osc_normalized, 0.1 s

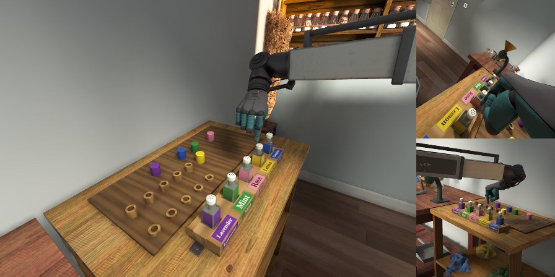R 636 -46 120, -9 20 -98, -10 97 21, 0, tips 22 45 80, 18 50 119, 6 37 87, -9 31 78, -20 32 71. Camera 498 428 367, 47 -75 -46, -85 -52 -2

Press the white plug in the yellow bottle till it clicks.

[-0.002, -0.033, -0.037, 0.000, 0.000, 0.000, 1.00, 0.000, 0.000, 0.000, 0.000, 0.000, 0.000, 0.000, 0.000, 0.000, 0.000, 0.000, 0.000, 0.000, 0.000, 0.000]
